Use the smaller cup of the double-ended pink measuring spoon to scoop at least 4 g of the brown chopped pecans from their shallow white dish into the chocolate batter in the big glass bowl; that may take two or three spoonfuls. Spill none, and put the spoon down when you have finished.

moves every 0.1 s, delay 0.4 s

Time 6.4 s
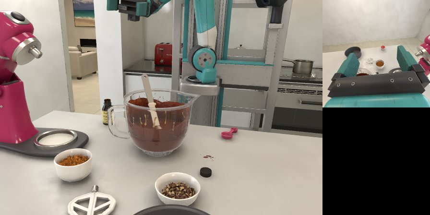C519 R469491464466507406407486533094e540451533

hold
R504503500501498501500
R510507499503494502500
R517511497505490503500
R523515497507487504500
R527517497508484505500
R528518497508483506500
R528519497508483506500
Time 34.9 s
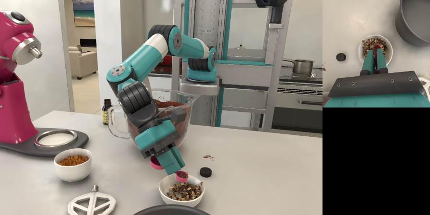C519 R510583379552576462444497417009e502516460

R492453527495508499500
R491456530494510498500
R493459534492511497500
R493465538490512496500
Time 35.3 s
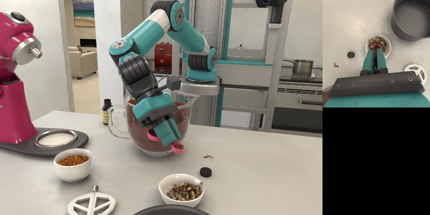C519 R507566385548575454436494423009e504497468

R493470542490513495500
R493474545489514494500
R494479545489514494500
R495482542489513494500
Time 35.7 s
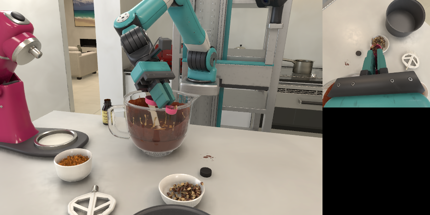C519 R504547399543567440425489435009e507477483

R496485539488512493500
R496487533486511494500
R496488527485510495500
R497489522484509495500
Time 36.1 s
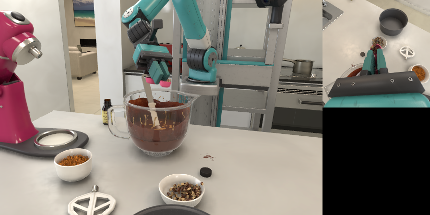C519 R501537418533553422412487454009e512464501

R498490517484508496500
R499490513483508497500
R499490510483508499500
R499494506487503515500
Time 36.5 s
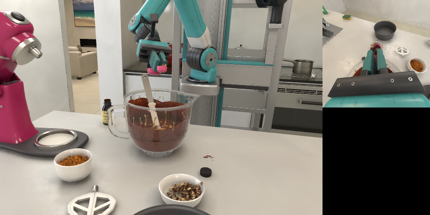C519 R499531431523533408405486472009e512460512

R500497503491498537500
R501499500493496550500
R500500499494496553500
R500501500495496552500
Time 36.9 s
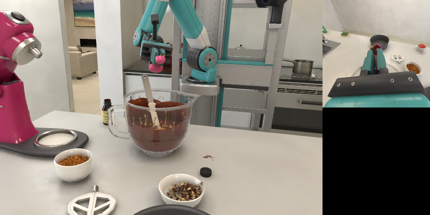C519 R498527437512510401403483486009e505463513

R500500500495496552500
R500500500494496552500
R501500500494495553500
R500500500494495553500
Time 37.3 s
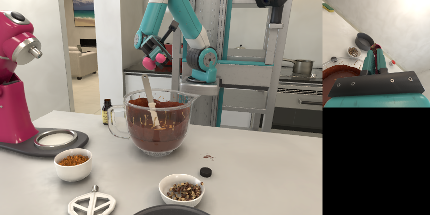C519 R498527437511508401431429487009e503464513

R500500500494496554500
R500500500494496554500
R501500500494496553500
R500500500494496553500
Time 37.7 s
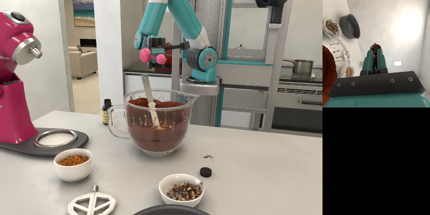C519 R498527437512508401510401493009e503464513

R500500500494496554500
R500500500495496552500
R502500499495496552500
R514500494495493535500
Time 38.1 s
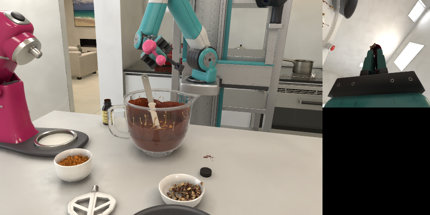C519 R498527437512507401577436504009e503464513

R528500488498491515500
R513500495500496503500
R485500507500504501500
R488500506500503500500
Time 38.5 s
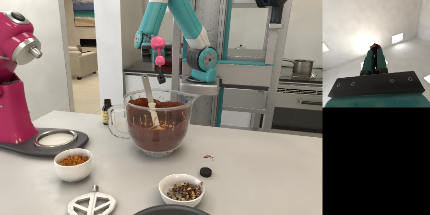C519 R499527436512508401599505513009e503464513

R516500493500496500500
R511500495500498500500
R483500508500505500500
R476499512500506500500
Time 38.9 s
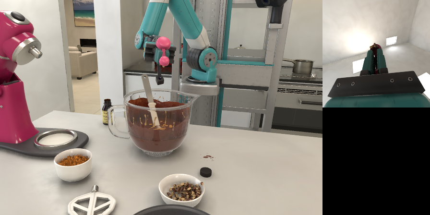C519 R500527436514508401598512515009e504464511

R488500505500503500500
hold
hold
hold
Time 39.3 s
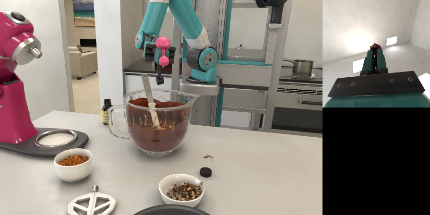C519 R500527437513508401598512514009e504464512

hold
R500500500500500496500
R500500500502502477500
R500500500505504457500
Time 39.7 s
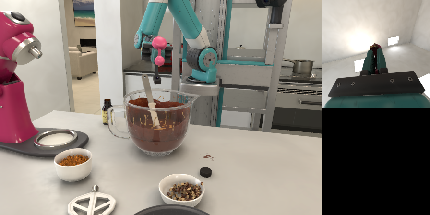C519 R498527437512508401598512513009e503464513

R501499500506504447500
R500499500506504445500
R500500500506504446500
R500500500506504445500
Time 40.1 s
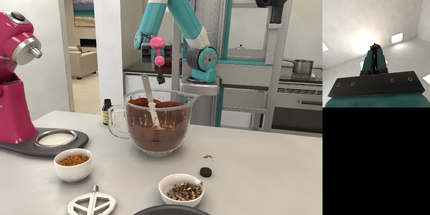C519 R498527437512508401599490511009e503465513

R500500500506504445500
R500500500506504445500
R500500500506505445500
R500501498507505448500
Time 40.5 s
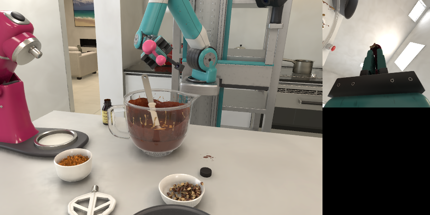C519 R498527437512508401562421501009e503464513

R501507491511503468500
R502513484514501490500
R502516479517500501500
R501518478519500504500
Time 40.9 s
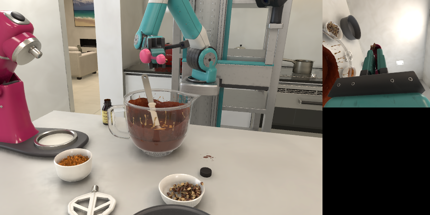C519 R498527437511508401486401490009e503464513

R501519477520500504500
R501518477519501504500
R502518476519502504500
R502518477519503504500
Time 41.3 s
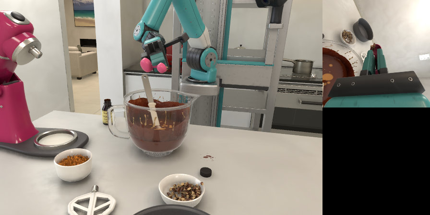C519 R499533430512527405470409470009e510461511

R502518477520503504500
R502518477519503504500
R503518477519503504500
R504518477519504505500
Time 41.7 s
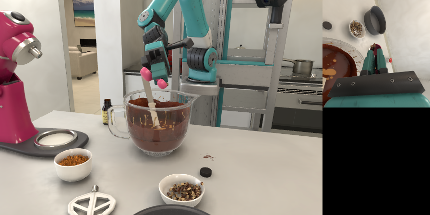C519 R499540420509553416474419447009e519459507

R504518477518504505500
R504519476518505504500
R504521476518505505500
R504522476518505505500
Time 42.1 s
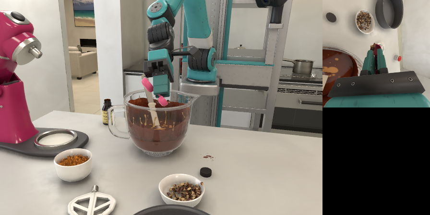C519 R500547411503572431476434429009e523461499

R504524475518506505500
R505527476517507505500
R506532477517507506500
R505536477516507506500
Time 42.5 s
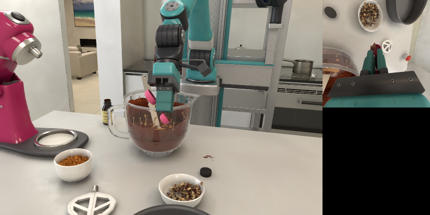C519 R502557400492589456474455414009e526468485

R505537479514506506500
R504534482511506505500
R503526488508504504500
R503520492505503502500
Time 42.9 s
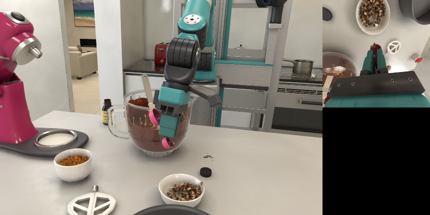C519 R504569389481597482468476408009e530482468

R501510496
R500503498
R500499499500500501500
hold
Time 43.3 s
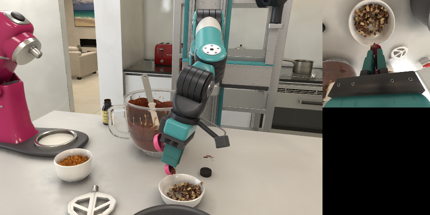C519 R506582383474597498462488408009e535504453

hold
hold
hold
hold
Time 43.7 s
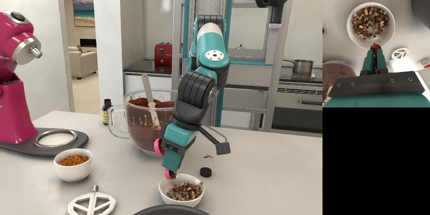C519 R506584382474596499461489409009e536508452

R500501500
R500507500500500503500
R501514500501501506500
R502518500501501506500
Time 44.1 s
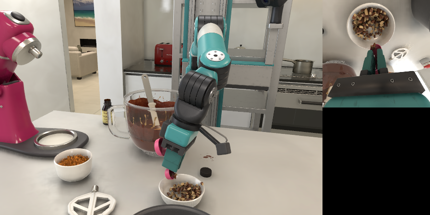C519 R506584382473596499461489409009e536508451

R502519500500501506500
R503518499499500505500
R505515498499500503500
R508511497
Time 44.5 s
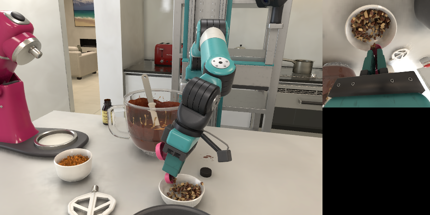C519 R507588382469595501461488409009e538511450

R513507495
R516505494
R518503494499501498500
R516501494497500491500
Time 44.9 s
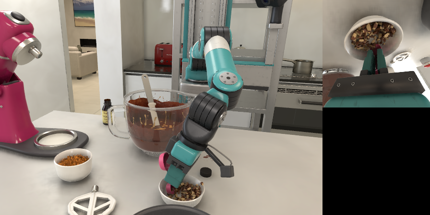C519 R508594381463593500461484409009e540516449

R511500495494500485500
R505499498493500482500
R504499499493500481500
R502498500493500481500
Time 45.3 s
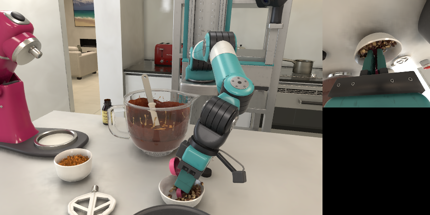C519 R515596379465594499460484410009e544519448

R501497500493500481500
R500496500493500481500
R499497500493500481500
R500497500493499481500
